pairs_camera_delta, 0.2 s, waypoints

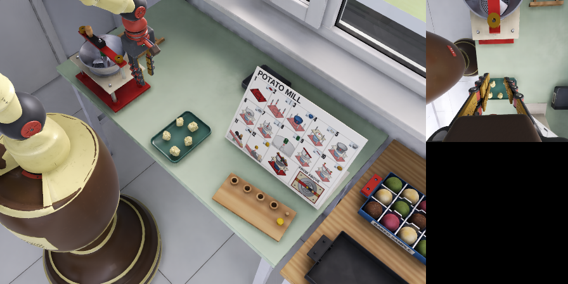R -226 -226 1329, -2 53 85, 69 -61 39, 36. Base. Camera 1254, 0 -53 -85

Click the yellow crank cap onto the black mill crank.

position x=+47 y=+47 z=-8 rotation rx=-0.6 ry=+0.6 rz=-0.3 | base forward=+0 left=+0 turn_left=+0.0
